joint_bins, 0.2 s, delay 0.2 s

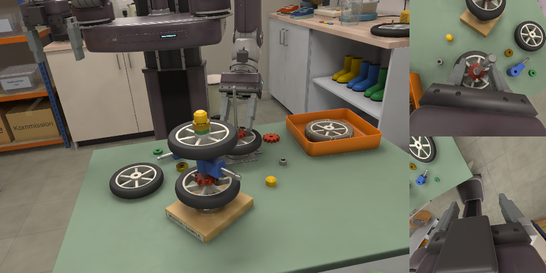R joints -6 6 18 123 0 33 7, 349 -156 261, 0 0 -100, 0 -100 0, 94. L joints 30 13 76 93 139 42 -2, 394 267 86, 63 -14 -76, -22 -98 0, 52. Torso joints 780. Camera 1057 308 394, -88 -16 -45, -13 99 -9

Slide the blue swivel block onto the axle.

128 128 128 128 128 128 128 255 130 119 124 138 122 126 131 146 128
